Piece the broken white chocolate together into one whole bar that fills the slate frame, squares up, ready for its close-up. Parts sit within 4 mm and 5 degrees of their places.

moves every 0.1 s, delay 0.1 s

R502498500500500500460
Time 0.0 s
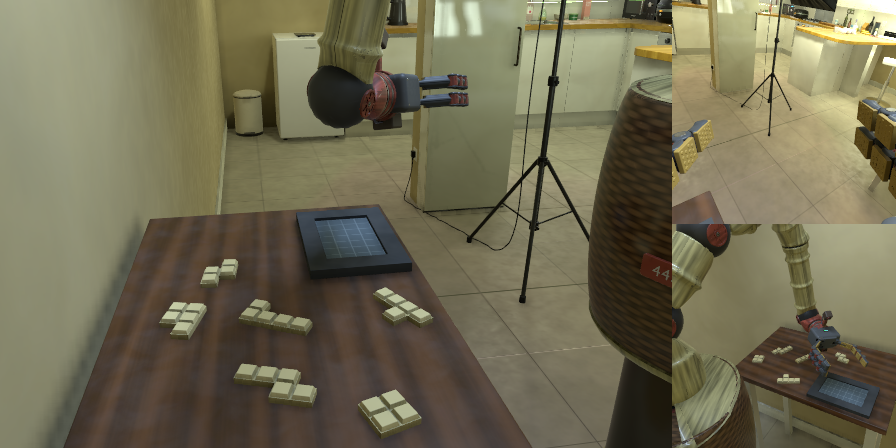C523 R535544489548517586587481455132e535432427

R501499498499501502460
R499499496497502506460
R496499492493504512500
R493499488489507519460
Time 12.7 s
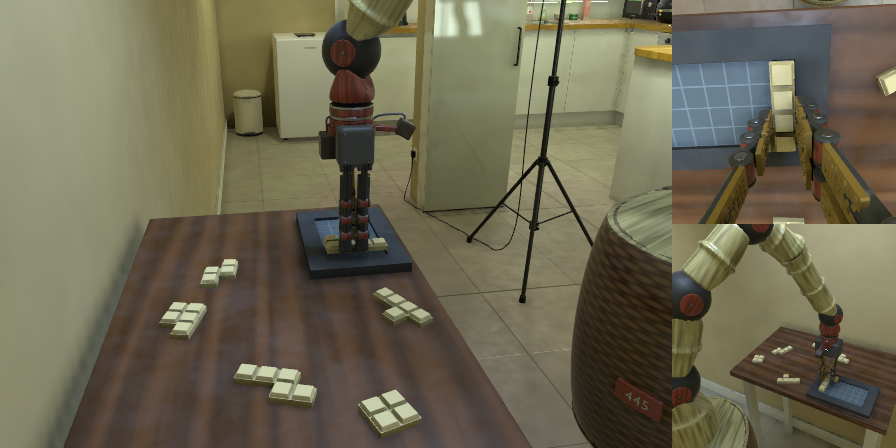C523 R505591456500600499516499401023e569440437

R501502499
R501501499
R501500499
R501500499
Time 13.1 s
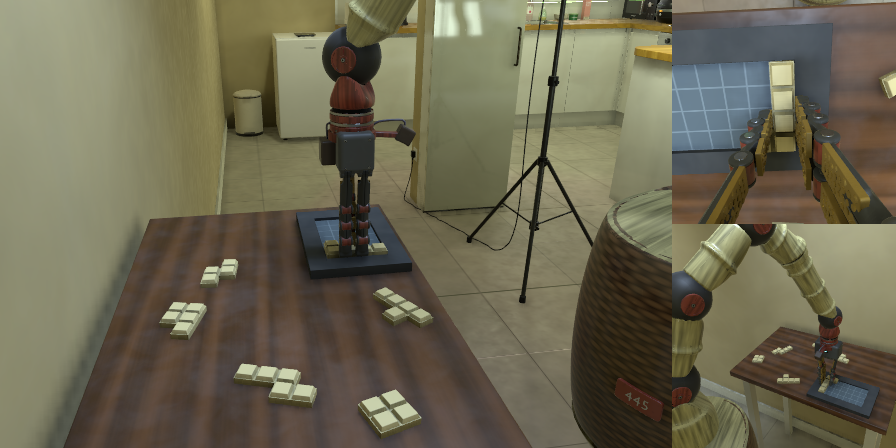C523 R505593455500600500516500401023e568441437

R501500499
hold
hold
R501498499500500500510
R501498499500500500506
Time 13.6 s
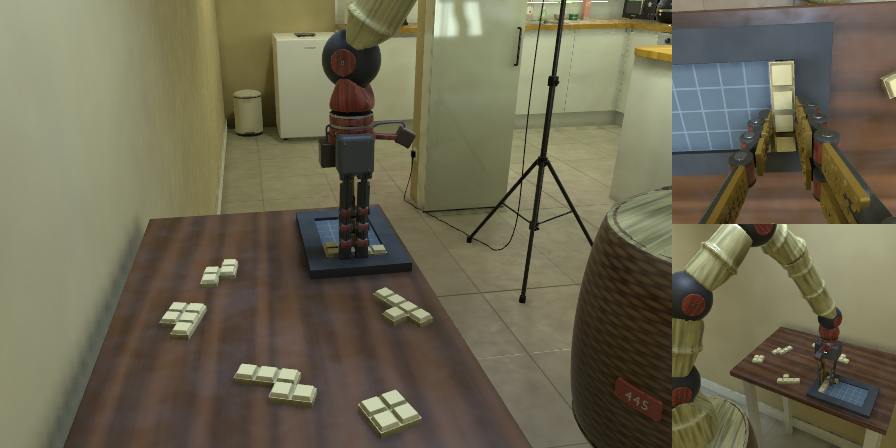C523 R505593455500600500516500401023e567441437

hold
hold
hold
hold
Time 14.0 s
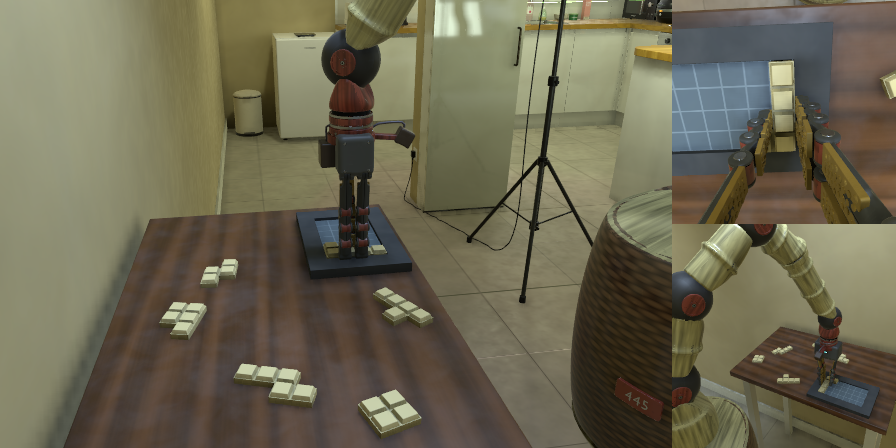C523 R505593455500600500516500401028e567441437

hold
R502494500
R501487500500500500531
R496481499502500505500
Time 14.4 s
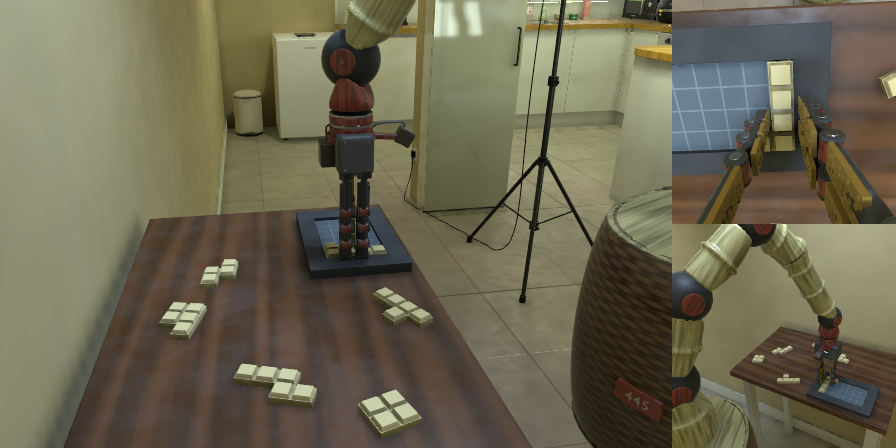C523 R505592455500600500516500401029e569440436

R489480497504501513500
R476482494504502517500
R461484491504502518500
R450488489502502515500
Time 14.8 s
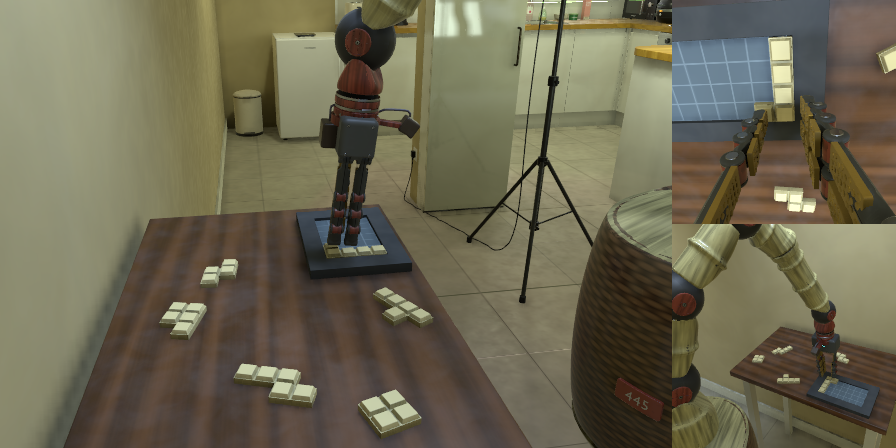C523 R497584453481598505513508401041e575436432

R445492487500502511500
R443498487498503504500
R444504486497503498500
R447508486497502492500
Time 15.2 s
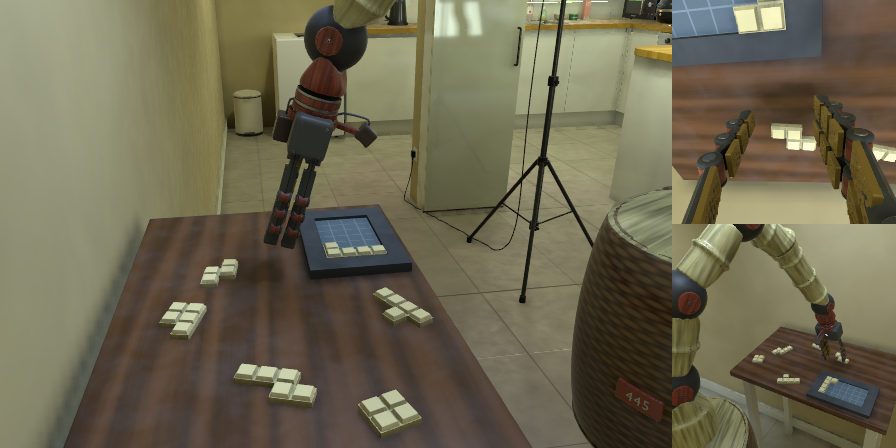C523 R473583447471596505508508401060e563443430

R453511487496502486500
R464512490496502483500
R478512494497502484500
R491509497498501489500
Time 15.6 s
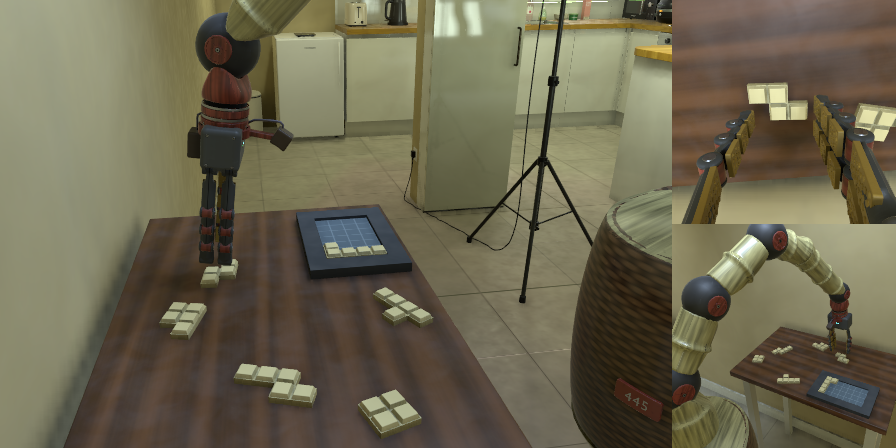C523 R453588442494600501506502400060e543461430

R499504498
R502500499
hold
hold
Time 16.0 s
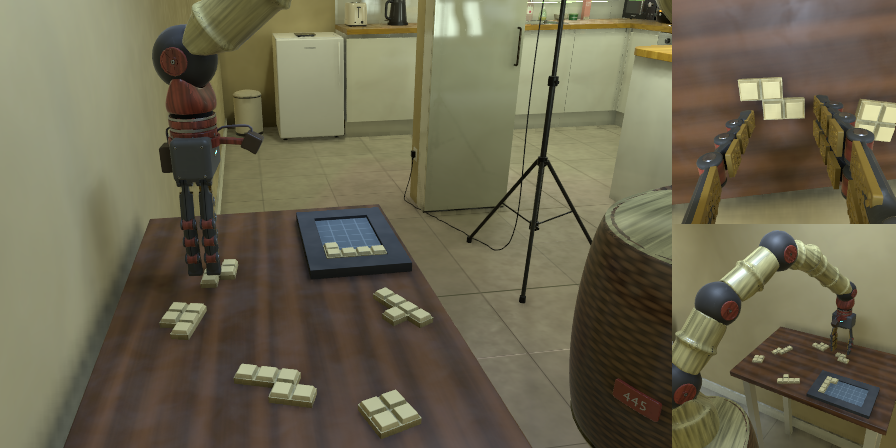C523 R452590442500600500506500400060e541464430

hold
hold
R501503500
R502507500
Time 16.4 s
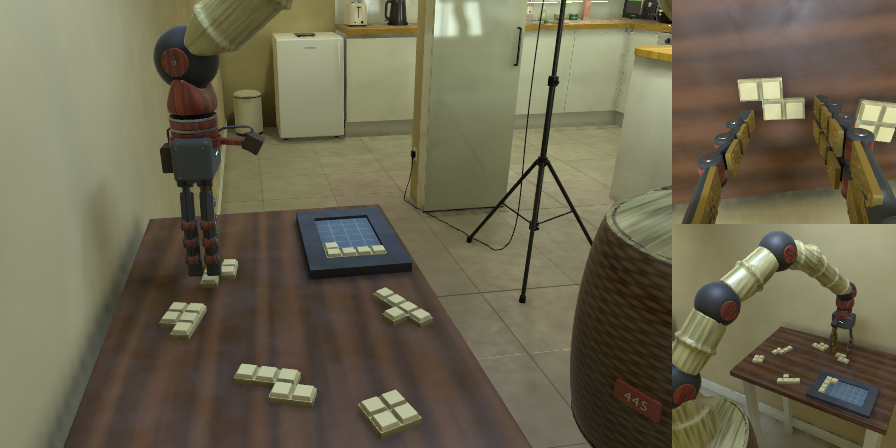C523 R452591442500600500506500400060e540465430

R502510500
R501508500
R502506499
R502502499500500500479
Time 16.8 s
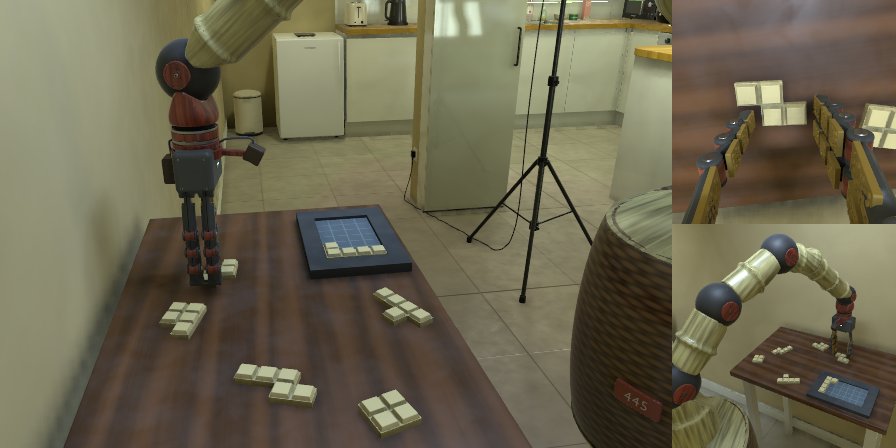C523 R452596442500600500506500400060e539467430

hold
R501498500
hold
hold
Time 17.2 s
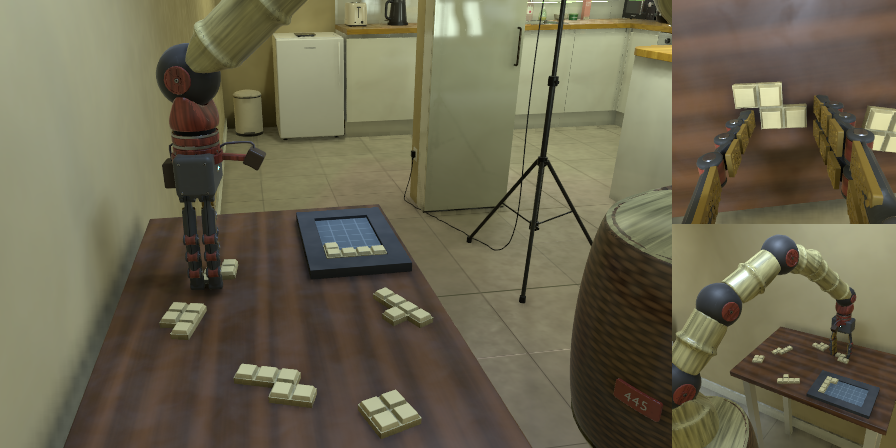C523 R452596442500600500506500400059e539467430

hold
hold
hold
R501497500
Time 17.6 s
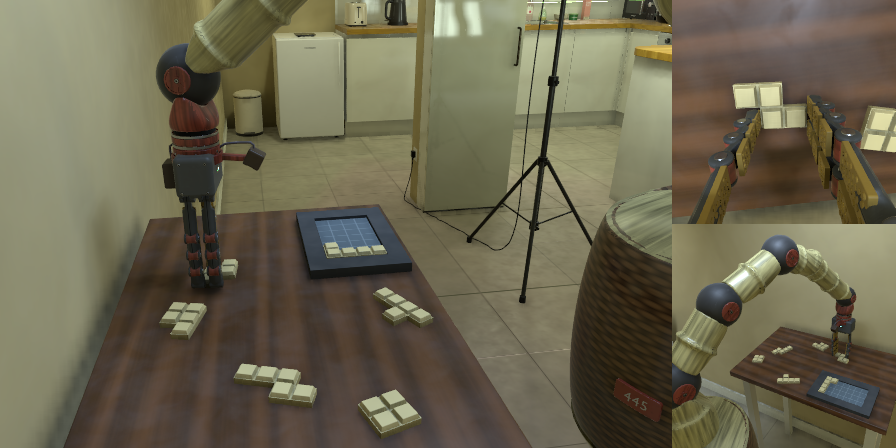C523 R452596442500600500506500400046e539467430

R501490500500500500492
R502482500500501500500
R507477502500505500500
R513478505500510500500
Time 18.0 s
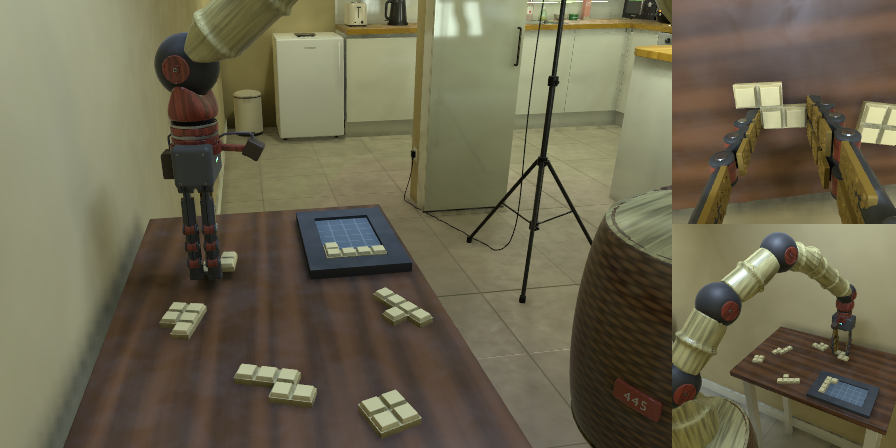C523 R453591442500600500503500400046e541464430

R523481511500518500500
R532484516500527500500
R539488519500533500500
R542491520500535499500
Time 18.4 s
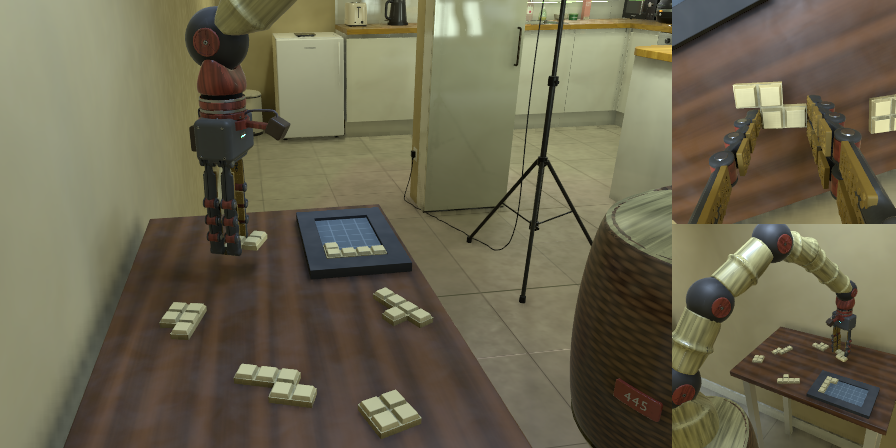C523 R465585449499600500465500406046e550453433

R543495521500536499500
R542498520500537499500
R542501520500537499500
R542503521500536499500
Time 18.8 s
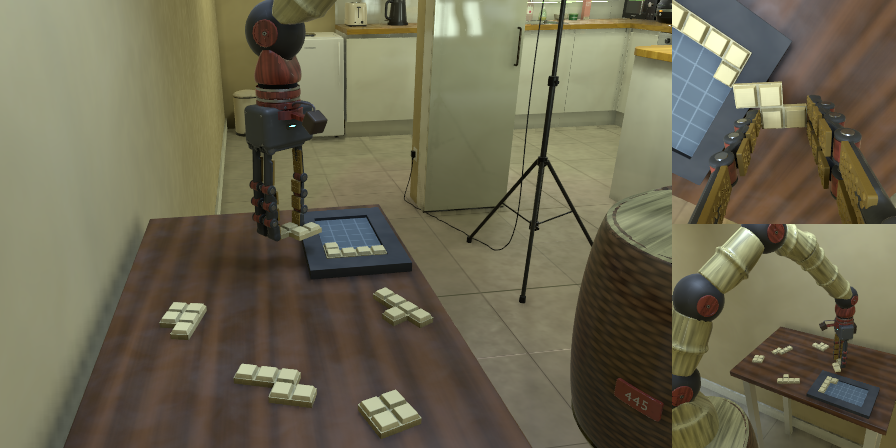C523 R483584458499600500421499439046e561446437

R540505519500534499500
R536506517500530499500
R525506512501522500500
R516506507501513500500
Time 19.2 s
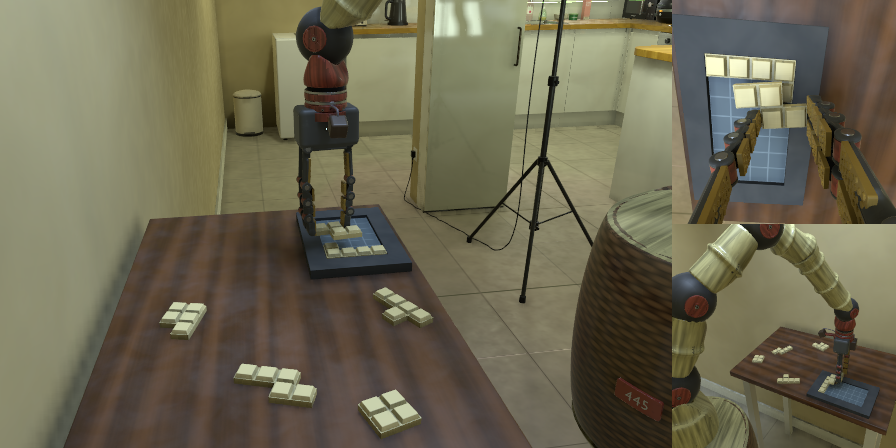C523 R498587466499600499402499480046e567442441

R508504502500506499500
R502502500
Re493498502
R501498500
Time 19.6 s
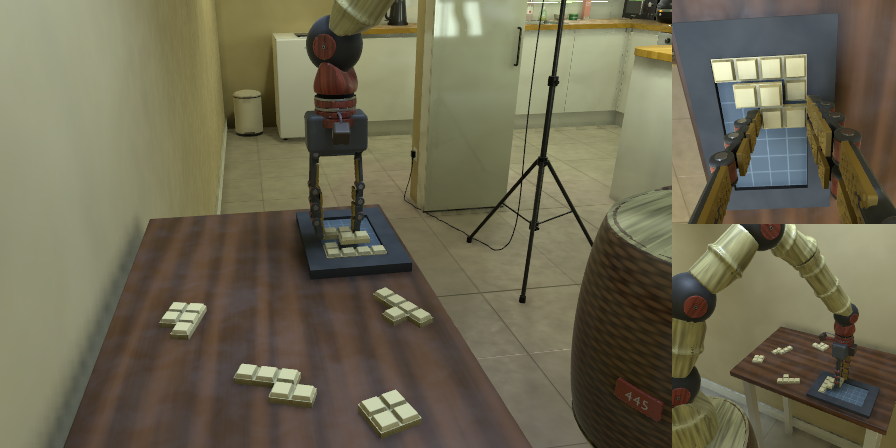C523 R499589467500600499401500485046e566443442

hold
hold
hold
R501501500
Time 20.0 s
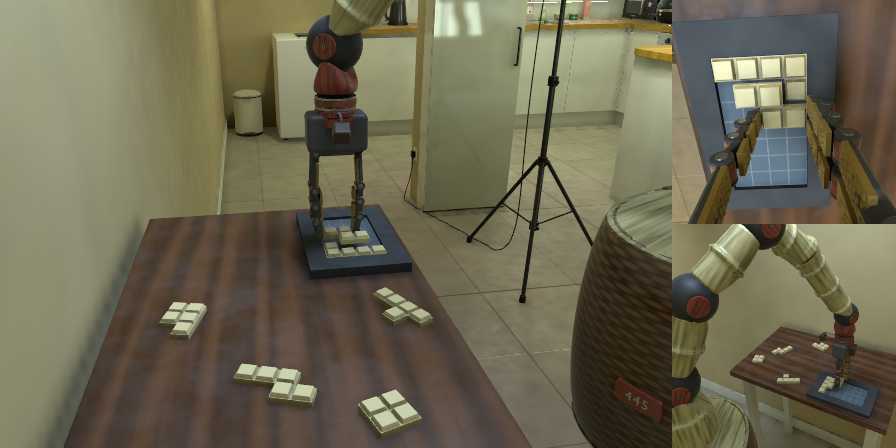C523 R500589467500600499401500485046e566443442

R501503500501499500500
R501504500
R501503500
R502503499
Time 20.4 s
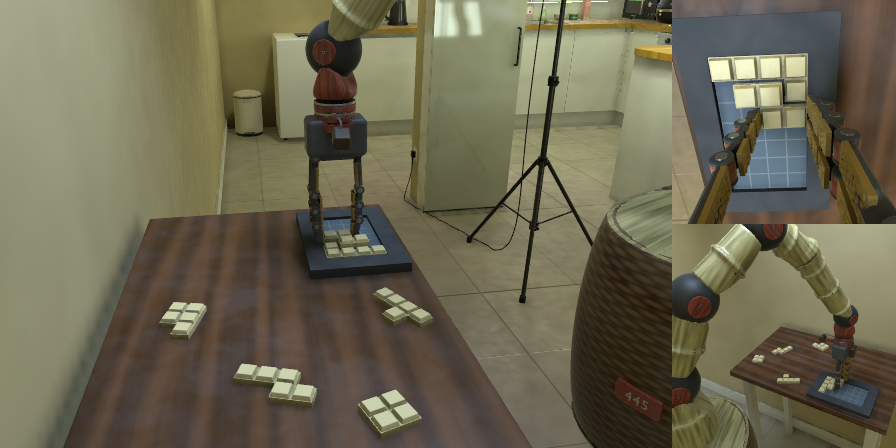C523 R499592467500600500401500484046e565444442

R501502498
hold
R500499499
hold
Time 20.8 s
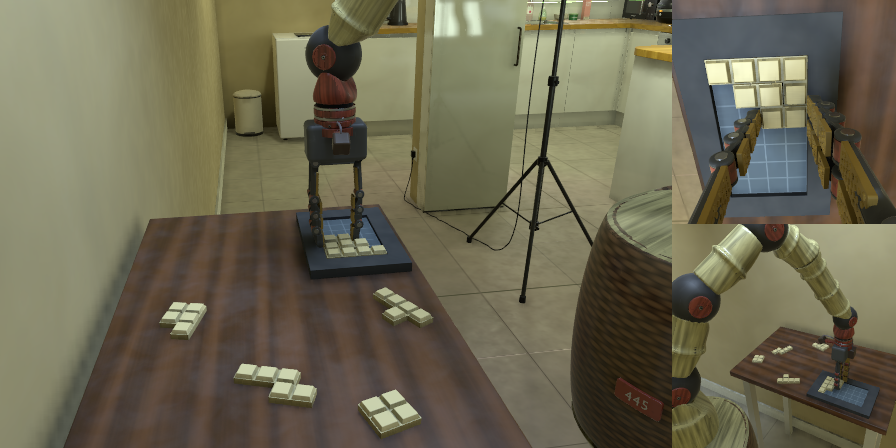C523 R499593466500600500401500484046e564444442

hold
R502498499500500501510
R502498499500500501506
hold
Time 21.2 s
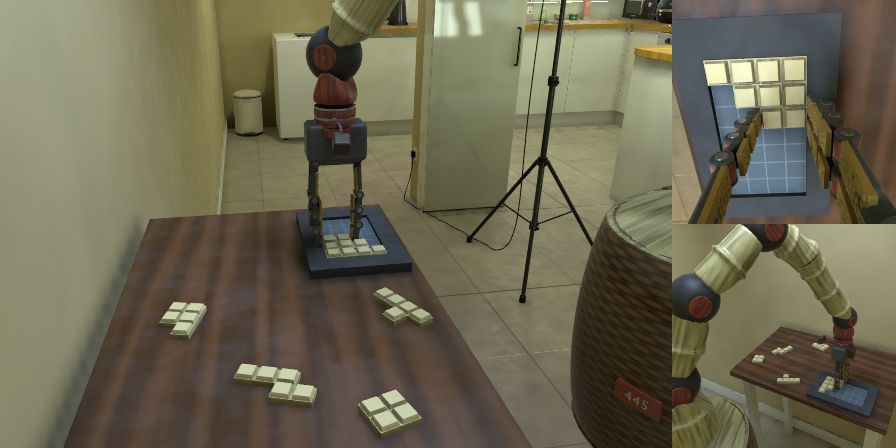C523 R499593466500600500401500484046e565444442

hold
hold
R501498500
hold
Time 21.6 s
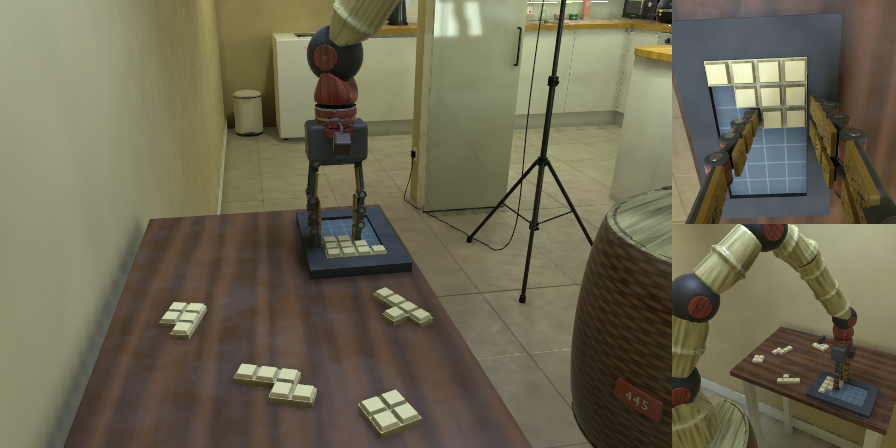C523 R499593466500600500401500484052e565444442

R501493500
R501486500500500500508
R497481496501501504500
R493481491503501510500
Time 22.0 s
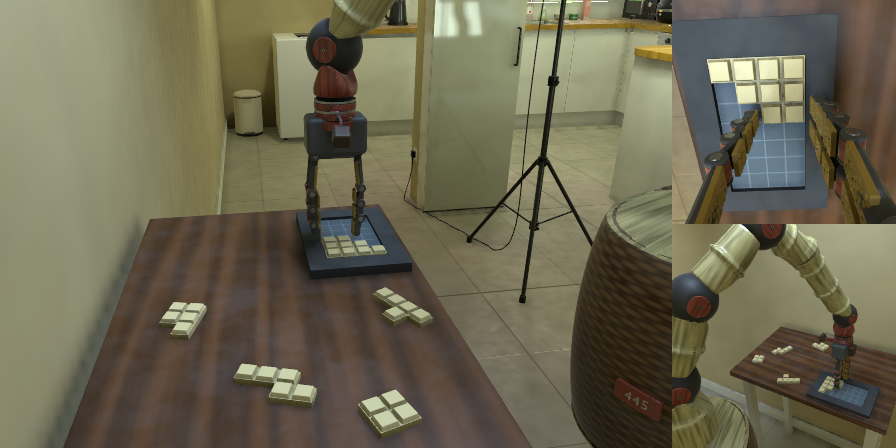C523 R498588466497600501401497485052e567441441

R484483483504502515500
R474484474504504518500
R467487468503505518500
R464490464501505517500
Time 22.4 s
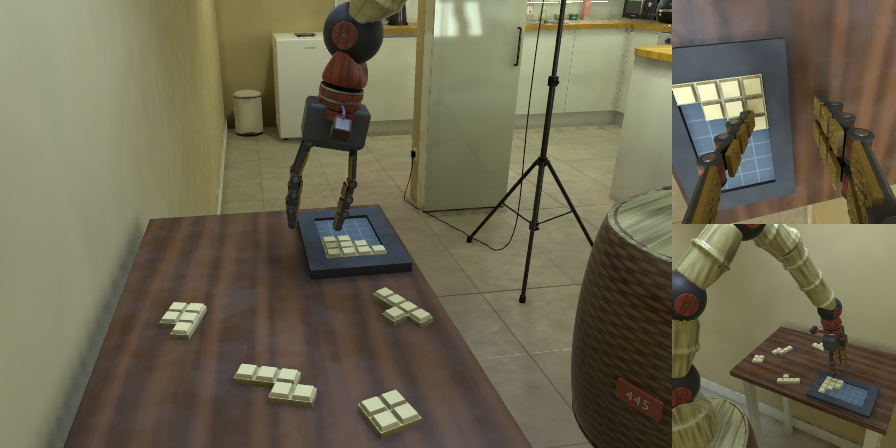C523 R488582455473596507404474489060e573436433

R462492463498505515500
R463495463496504512500
R464498463495504506500
R464500462494505499500
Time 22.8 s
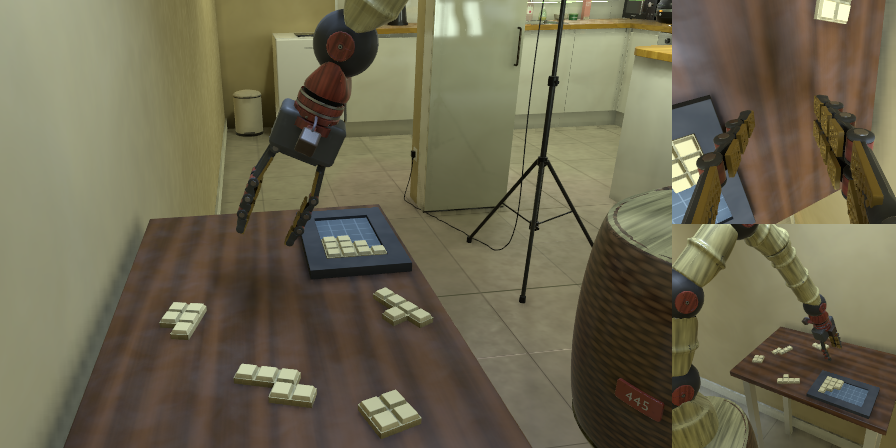C523 R471580439459591506409459497060e569439426

R463504461494505493500
R464508461494504488500
R467511464495504484500
R471512468496504482500
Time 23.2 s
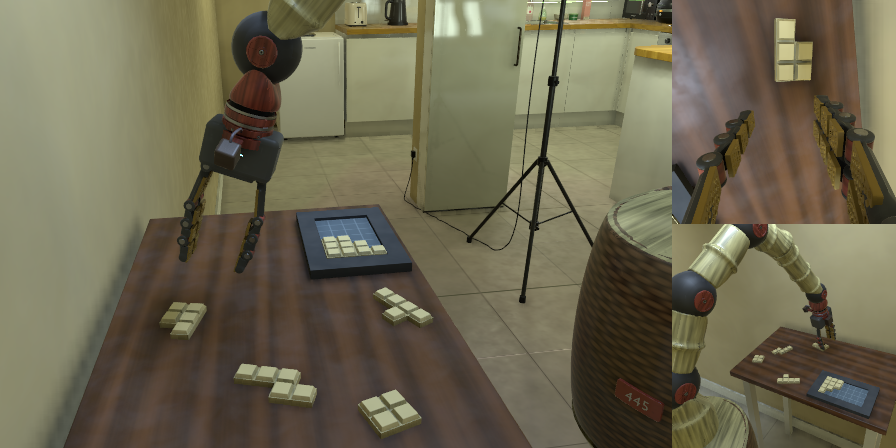C523 R455584422476597501403476507060e553450420

R479513476498503482500
R488512485499502484500
R496509493499501490500
R500504498
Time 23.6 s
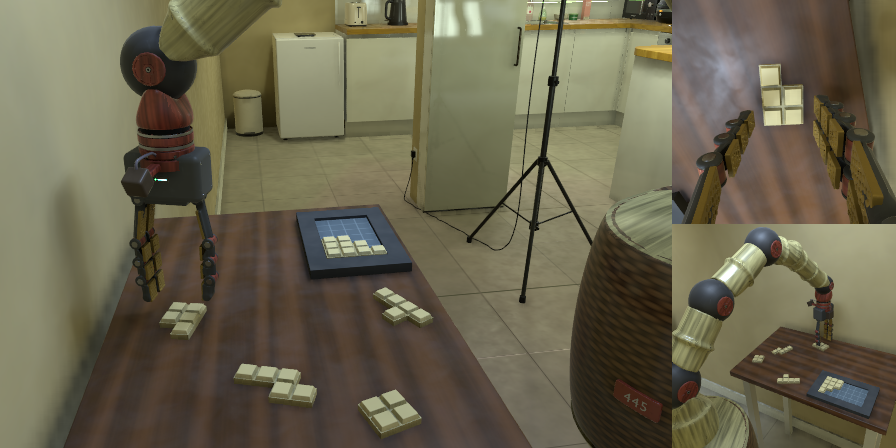C523 R448591415500600500401500511060e539465416

R502500500500500500500
hold
hold
hold
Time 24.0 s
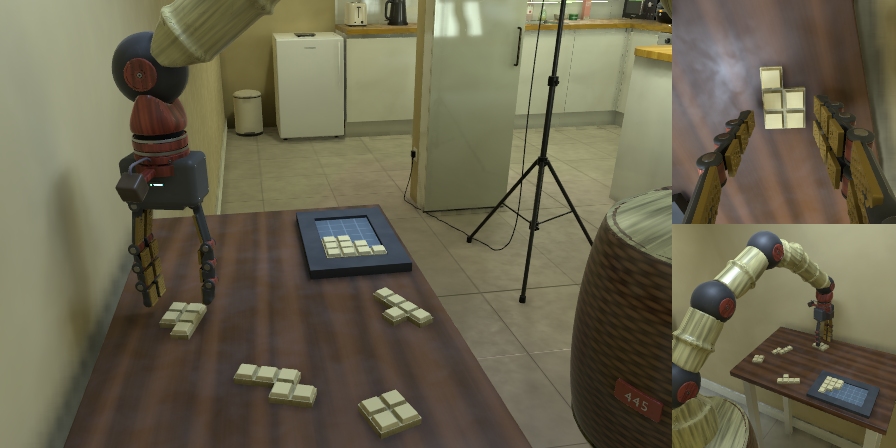C523 R448591415500600500401500511060e538466416

hold
R502502500
R503507500
R502510500
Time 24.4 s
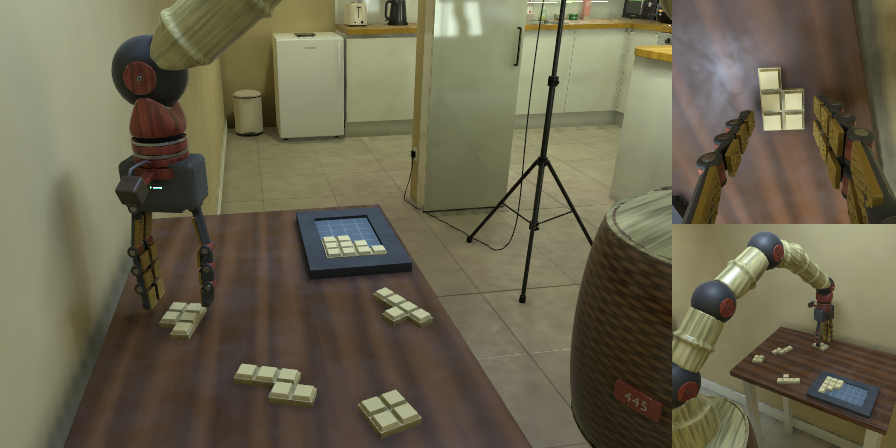C523 R449593415500600500401500511060e538467416

R501509499
R501505499
R502502500500500501478
hold
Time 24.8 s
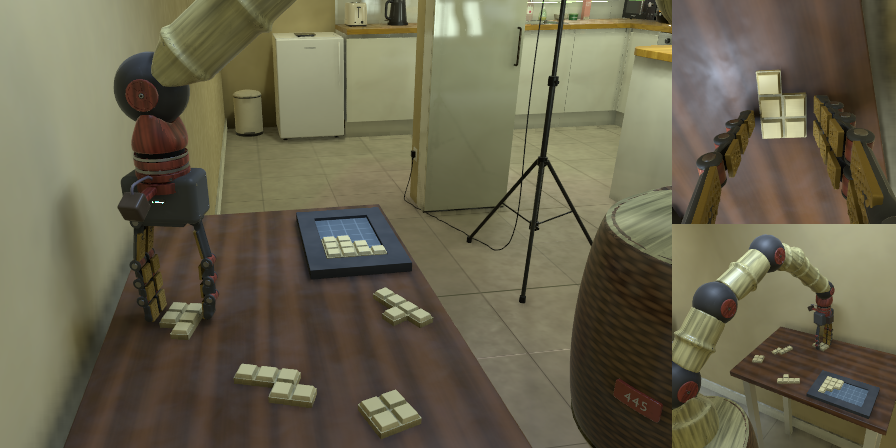C523 R448596415500600500401500511060e537468416

hold
hold
hold
hold
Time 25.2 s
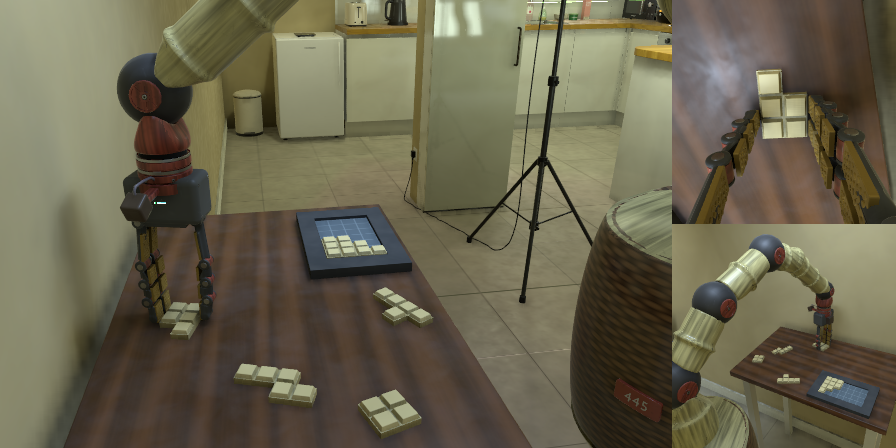C523 R448596415500600500401500511047e537468416

hold
hold
R501497499
R501490499
R502482501
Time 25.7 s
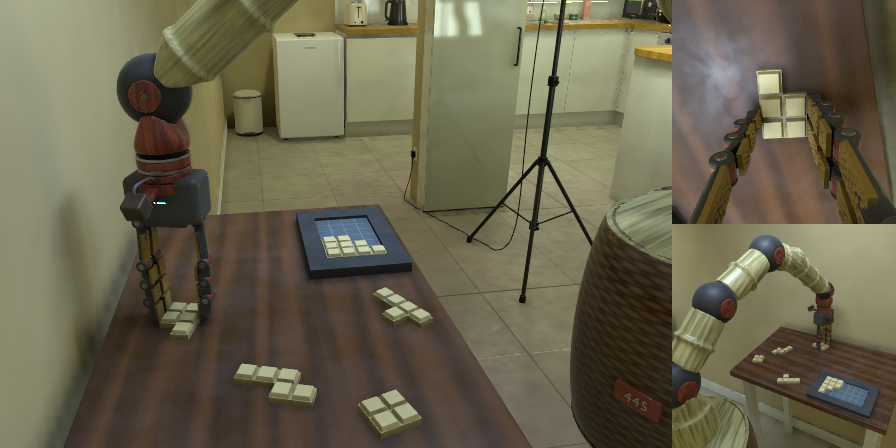C523 R448596415500600500401500511046e537468416

R506477505500496500500
R510478512500491499500
R517481523500483499500
R524485534500476500500
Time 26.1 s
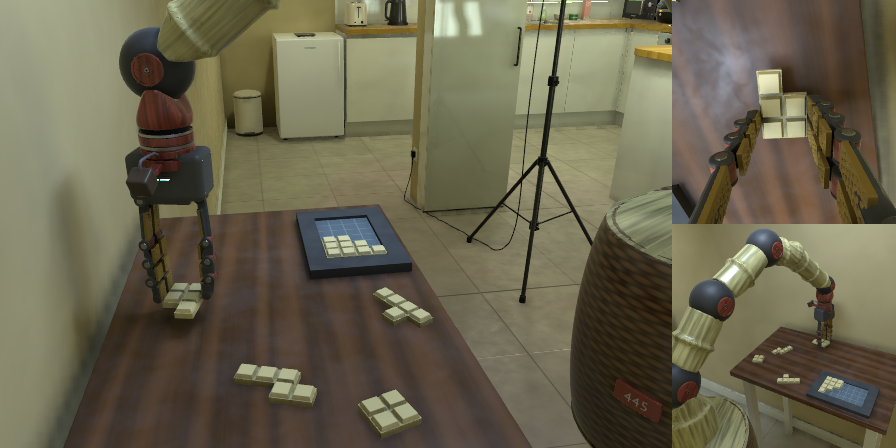C523 R451588419500600500400500501046e542461419

R529489541500471500500
R531491544500468500500
R532495544500467499500
R531497544501467499500
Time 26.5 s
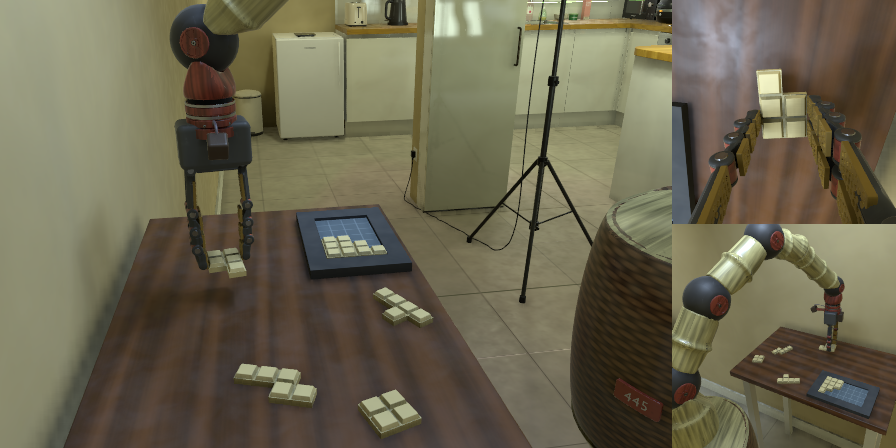C523 R463584437499600499410499457046e550453429

R531498544501467500500
R532498545501466500500
R533498545501466499500
R531498545501467500500
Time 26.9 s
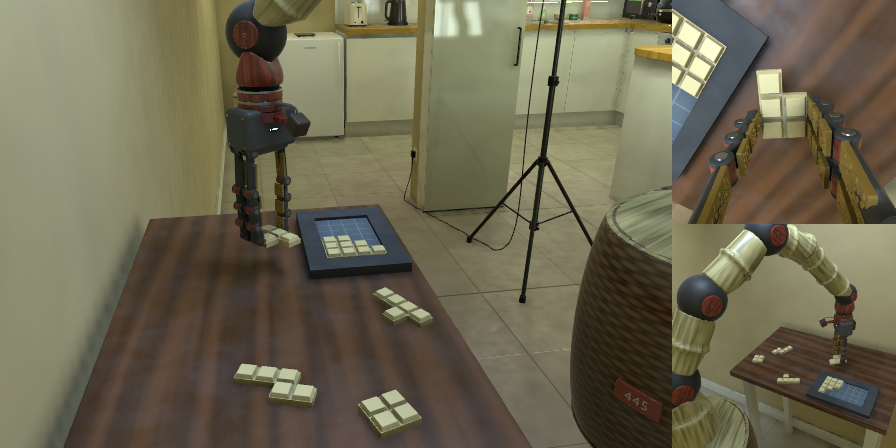C523 R476584457499600499443499418046e558448438

R531501544501467500500
R531504544501467499500
R529505542501469499500
R526505537501473500500
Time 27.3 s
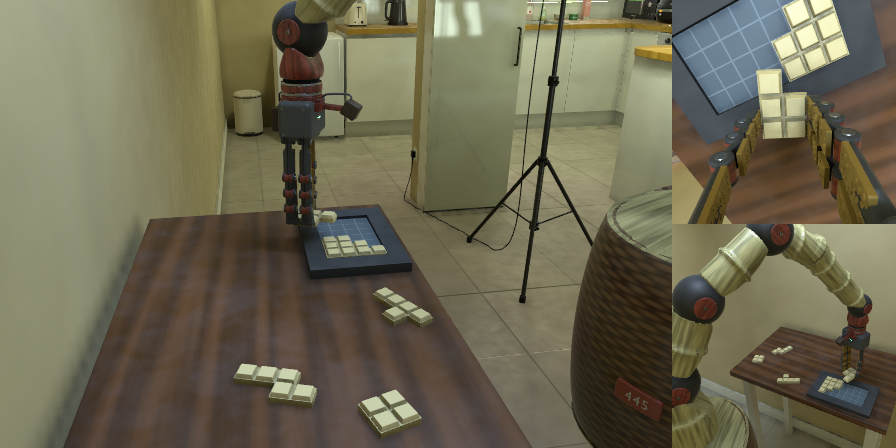C523 R489585477500600500489499401046e563447448

R519506526501480500500
R512506515501487500500
R506505506
R502502501
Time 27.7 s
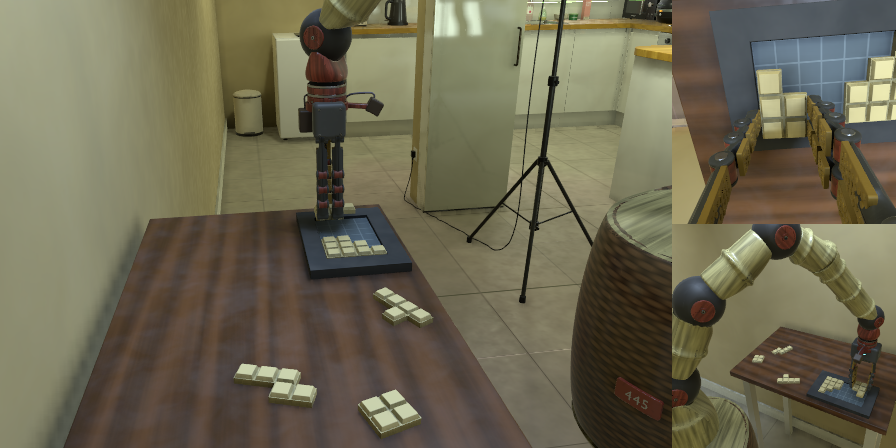C523 R496589487500600500516500401046e565448452

R501500500500500500500
hold
hold
hold
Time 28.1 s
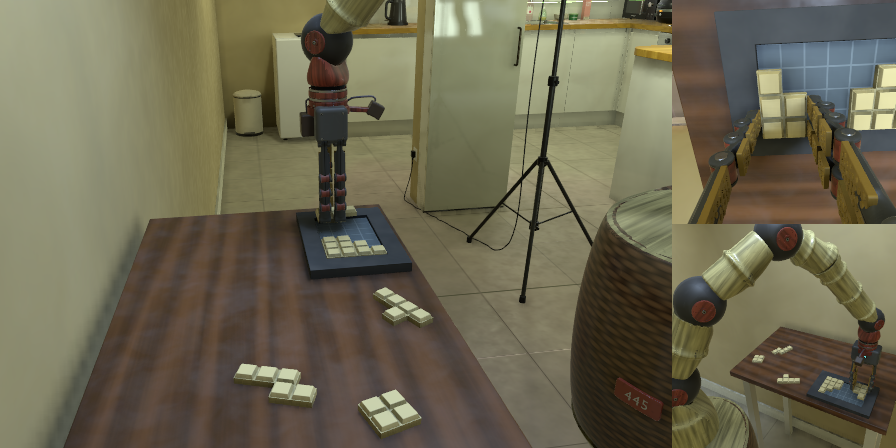C523 R496590488500600500516500401046e564448452

hold
R501499499
R501502499
R501504499
R501503500
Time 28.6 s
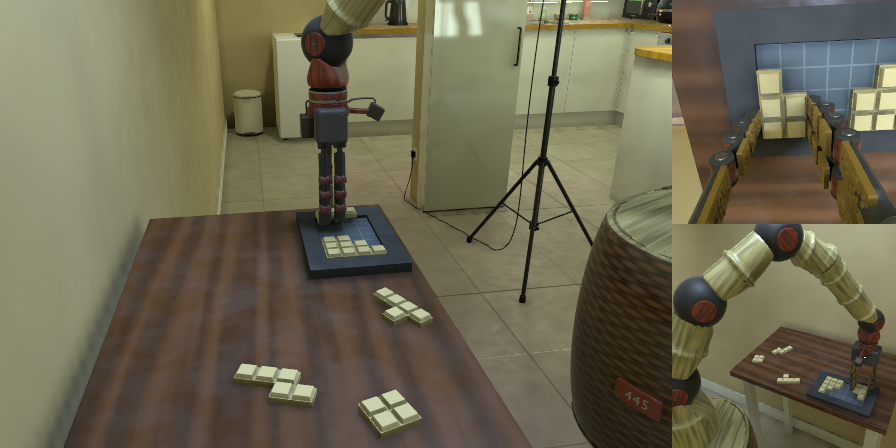C523 R496591487500600500516500401046e564449453

R500502500
R500501501
R500500501
R501500500
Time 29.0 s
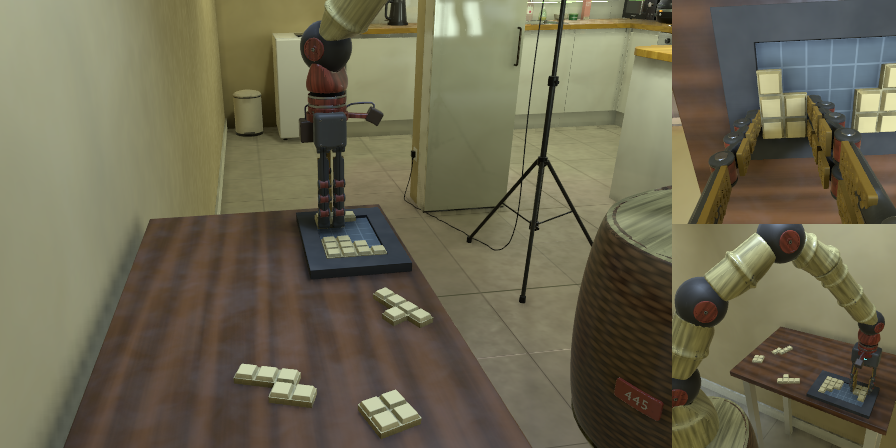C523 R496592488500600500516500401046e563450453

hold
R501499500
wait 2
R501498500500500500510
R501498500500500500506e495498502
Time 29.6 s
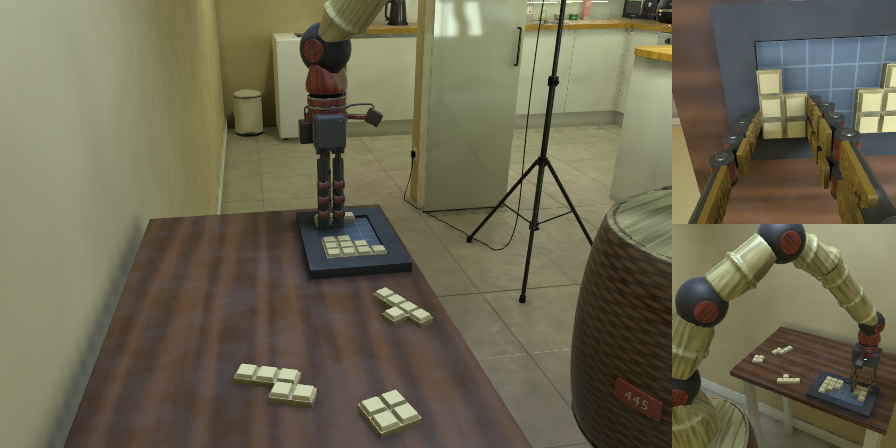C523 R496593488500600500516500401046e563450453

hold
hold
hold
R502493499
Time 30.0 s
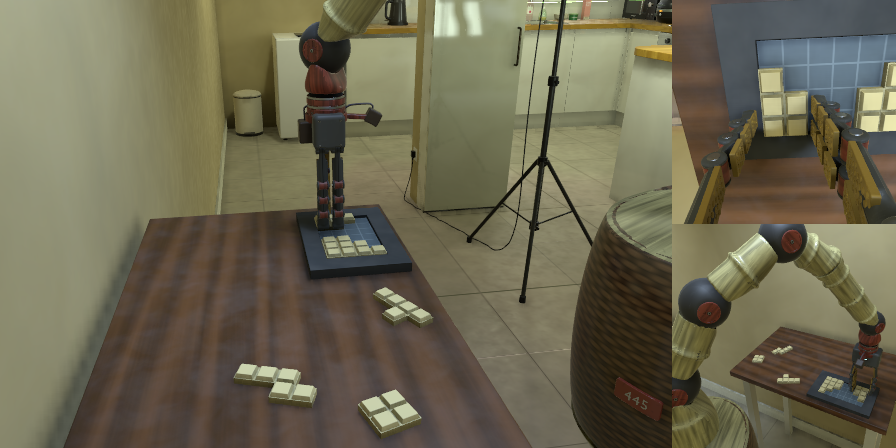C523 R496593488500600500516500401053e562450453

R502486499500500501508
R502482494503499505500
R503481487505499510500
R505482472506498514500
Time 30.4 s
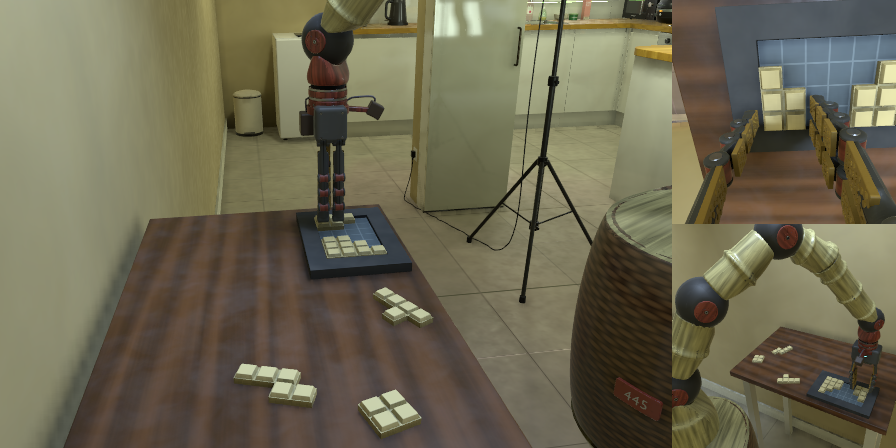C523 R496588486495600503517503401052e568443449

R506484459507497516500
R507488448506496514500
R508491443503495512500
R508494441500495509500
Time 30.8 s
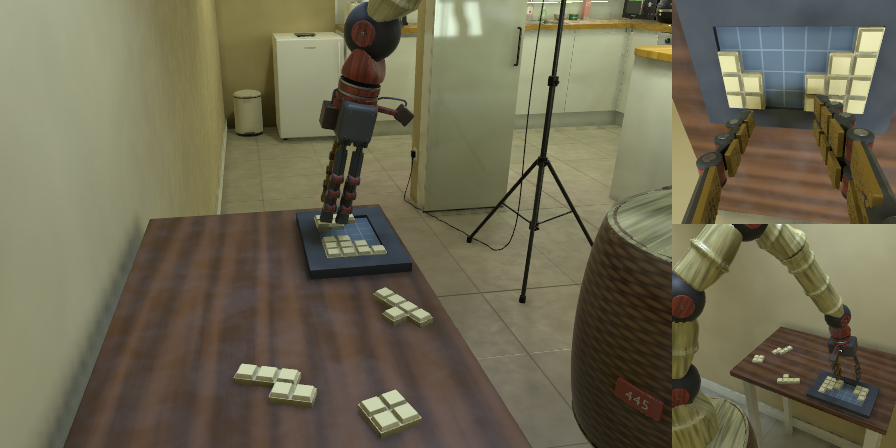C523 R498582467473596511519516403060e580433435

R509497441498495505500
R509499441497495501500
R509500440496495499500
R509500439496495499500
